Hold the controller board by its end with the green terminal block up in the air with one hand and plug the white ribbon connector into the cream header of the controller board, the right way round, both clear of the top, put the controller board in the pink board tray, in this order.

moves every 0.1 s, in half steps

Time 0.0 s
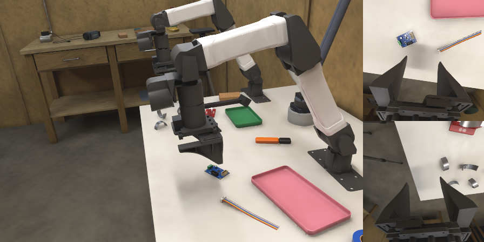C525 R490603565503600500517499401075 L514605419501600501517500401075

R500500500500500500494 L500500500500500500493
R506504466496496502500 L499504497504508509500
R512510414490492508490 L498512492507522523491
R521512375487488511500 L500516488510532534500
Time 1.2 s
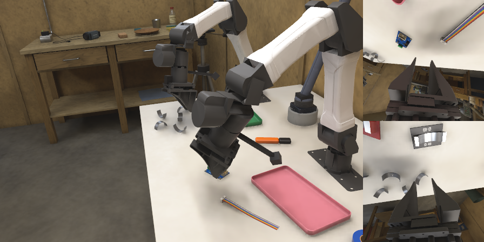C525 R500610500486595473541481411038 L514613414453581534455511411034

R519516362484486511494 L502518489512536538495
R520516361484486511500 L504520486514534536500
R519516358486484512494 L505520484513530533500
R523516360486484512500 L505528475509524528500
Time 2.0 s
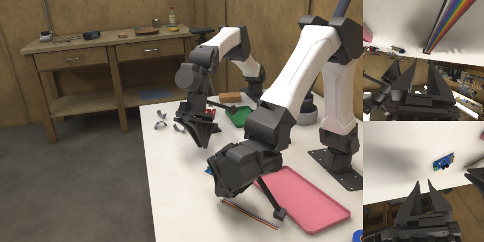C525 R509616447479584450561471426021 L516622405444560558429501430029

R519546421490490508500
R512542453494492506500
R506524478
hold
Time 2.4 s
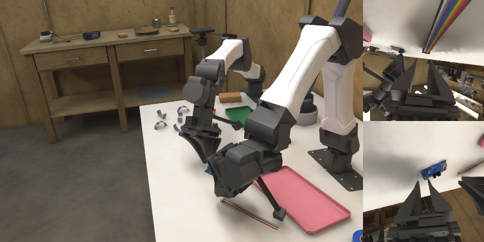C525 R511622439479582446565470430021 L516622405444560557429501430029

hold
R501504498 L498500499499500502497
R502504492496498502500 L502504497491502499500
R503504490490498501500 L507510492483502497500
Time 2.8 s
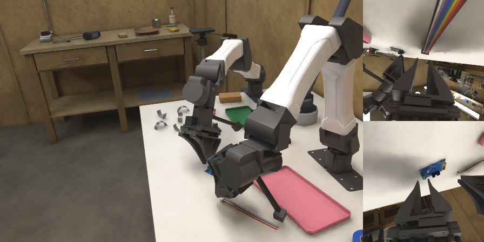C525 R510622438478580444566469431021 L516623405445562556428498430026

R504512493 L508516495486502496500
R508516495497498501496 L503518499
R500512493 L500512500498502499500
R501516494 L500510500
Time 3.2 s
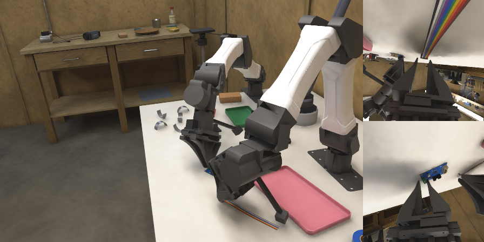C525 R511625437478579443566469432017 L517625404446565553428497431026

R503516495500500500500
hold
hold
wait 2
R501516494500500500483 L499504502498500499473
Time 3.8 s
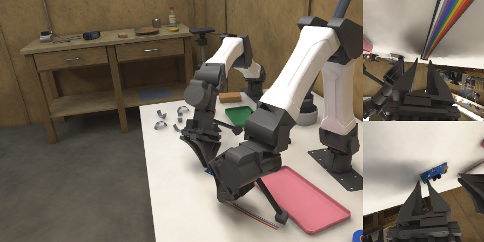C525 R511625437478579443566469431017 L517626404446565554428497431022

R502510497 L500496504500500500500
R506476513504498505500 L503464518501500505500
R511444537510496511500 L506428534505500512500
R509426566512496512500 L505410550504500516500
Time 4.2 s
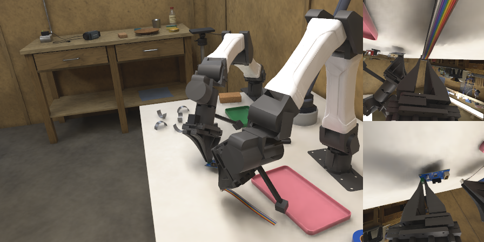C525 R512620443476582447567475431006 L517616409443561554428494431016

R509424580508496514500 L506420560504498516500
R513434587506496513500 L513444575506498513500
R513446592506496513500 L519466586505498512500
R512458598509496512500 L522474592505500512500
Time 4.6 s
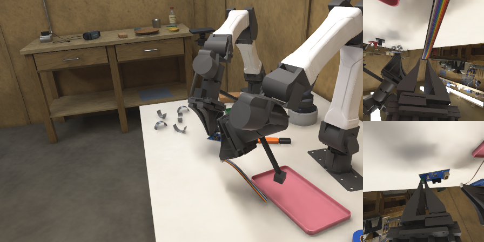C525 R514609460471582451571485432006 L520606424437554556429490430016

R511464602512496512500 L523472595503500514500
R514462601512498512500 L521474594503498514500
R516462594510498511500 L520478596503498514500
R513472561508498507500 L521480594505498512500
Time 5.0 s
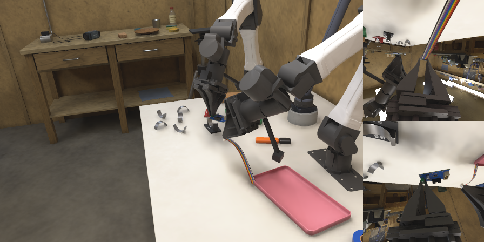C525 R518602479466584457573495432006 L524600444432546557431486429016

L520478591503498511500
L522478592503498511500
L521480594503500514500
R499498506 L520482596503500514500
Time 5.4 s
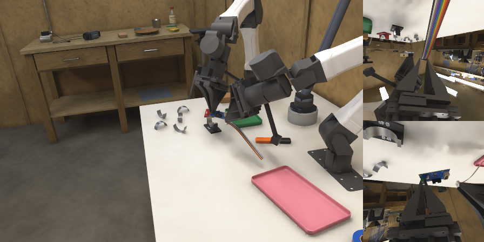C525 R518601480466584457574495433006 L528596463428539558433482428016

L516486591505500512500
L502500567
L493516540
L492518521
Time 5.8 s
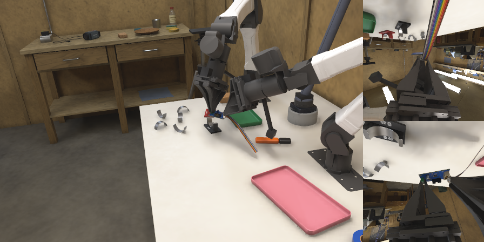C525 R517601480465584458573496432006 L528596474426535558434481427016

L497508510
hold
hold
hold
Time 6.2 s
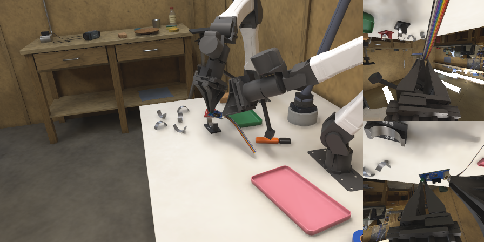C525 R517601481465584458573497432006 L528596475426535558434481427016

R503498499 L503490502505498499500
R500500500500500500500 L503474502507496500500
L502468508508496502500
L499472518506498506500
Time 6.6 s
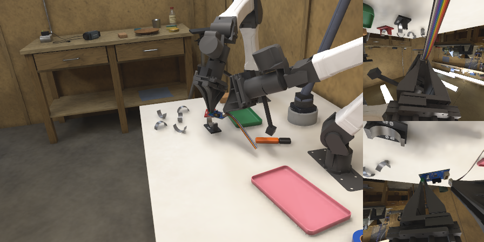C525 R517601481465584459573497432006 L528593475425533557436483425016

L497484521
L495492520
R500500500 L495494513
hold
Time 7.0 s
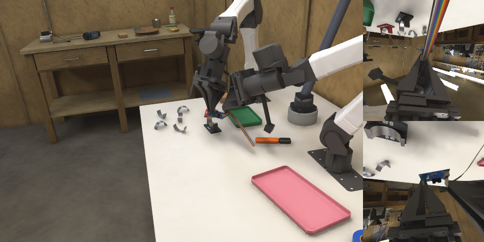C525 R517601481465584459573497432006 L528593478424532557436483425016

hold
hold
L499498502505500499500
L500504500508500498500
L500510500507502497500
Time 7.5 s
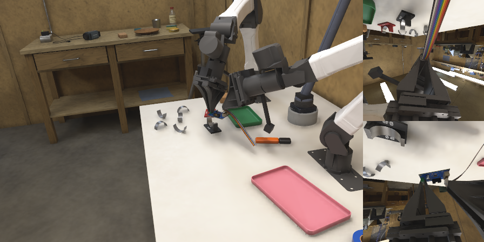C525 R517601481465584459573497432006 L528593478425530559435486425016

R499498497 L501518498502500497500
R499496495497500501500 L503518499500500496500
R498492492495500501500 L505518499499500495500
R493490489493502503500 L513520501497502493500
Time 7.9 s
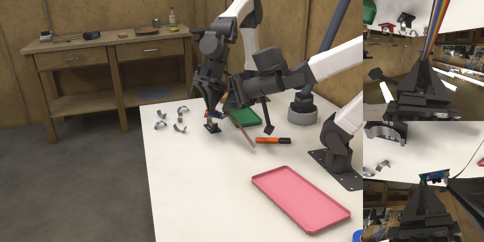C525 R517601480465584458573497432006 L528594479426531559435487425016

R489488487492502505500 L517522499496502491500
R487486487492502505500 L518526497
R489486487492502505500 L517528494497502486500
R489484484 L515528495492504474500
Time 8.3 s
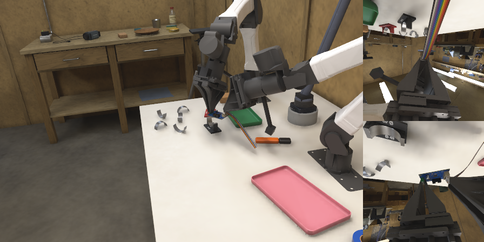C525 R516601481464584459572497431006 L529594478426532559435488425016

L512528500486506461500
R490484485 L511526502483508455500
R493484484491500504500 L512524500484506456500
R492486486 L510520499490504462500
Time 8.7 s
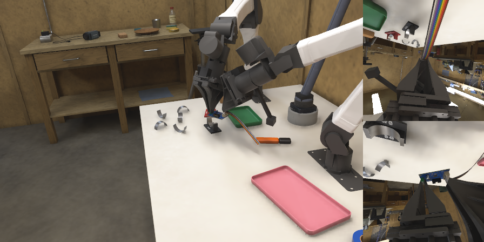C525 R517601480465584458573497431006 L527595478437552557431497427016

R497486486 L508518498495504469500
R494486490493500503500 L508518498498502480500
R496486491 L508518498
R496486491
hold
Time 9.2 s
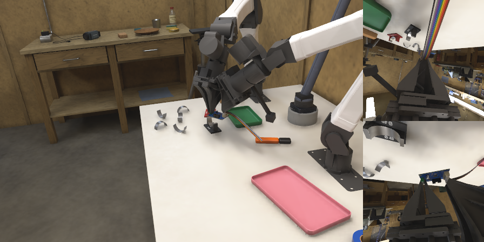C525 R517602480465584458573497432006 L527596478442557558431502428016

hold
R493472480486500503500 L520532491493500484500
R491460469481500505500 L531548483490498478500
R490450459474500508500 L543564479486498468500
R486440450469502509500 L551580472481498465500
R484432441465502512500 L560594470469500470500
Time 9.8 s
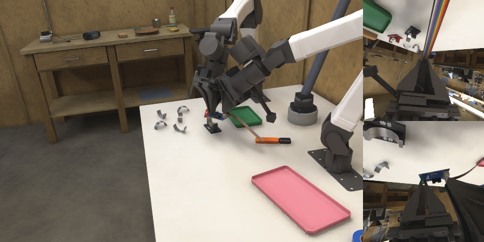C525 R517602480466584457573495432006 L528597478443558558430503428016

R479424438462502512500 L568604468457502474500
R480424439462500512500 L568604468463502469500
L563600465479500457500
L561594464490498447500
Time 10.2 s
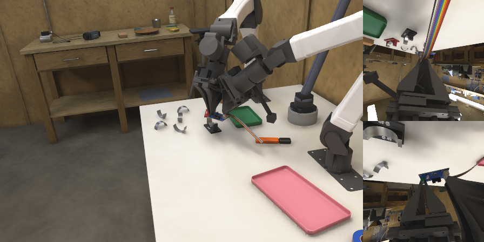C525 R517602479465583457573495432006 L528598478440560553431494428016

L560590466496498444500
R482420440462500512500 L555584466505494438500
L554580464507492437500
L562584470488494453500
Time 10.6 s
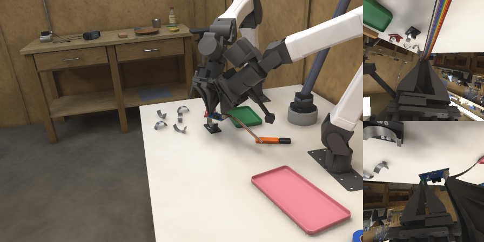C525 R516602479465583456572494430006 L527598477447559561431511429016

L571588475468498472500
R485422442 L574594474455500482500
L574598474452504483500
L571596470465504470500
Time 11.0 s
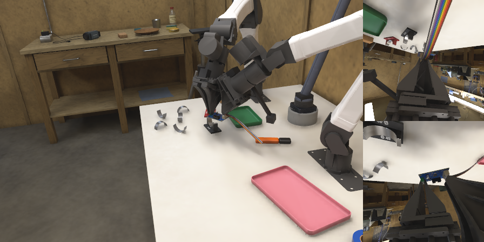C525 R517602479465583456572494431006 L528598478439559552432494427016

L566594467483502455500
L564592466492500447500
L563588468494498443500
L559582468502496438500
